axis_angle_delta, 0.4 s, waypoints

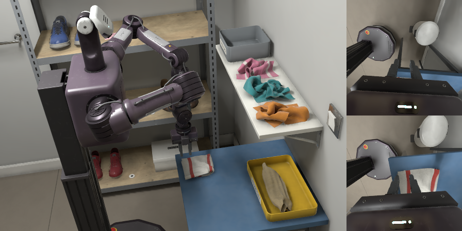R 352 59 46, 0 0 -100, 100 0 0, 27. L 382 259 110, 1 -17 -99, 100 1 0, 31. Base. Camera 240 -1318 1207, 4 82 -57, 99 -12 -9

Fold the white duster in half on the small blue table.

right position: -0.2 0.1 -2.9; rotation: 0.70 -0.72 -0.01 0.6
left position: 0.0 0.0 0.0
base: 0.0 0.0 0.0
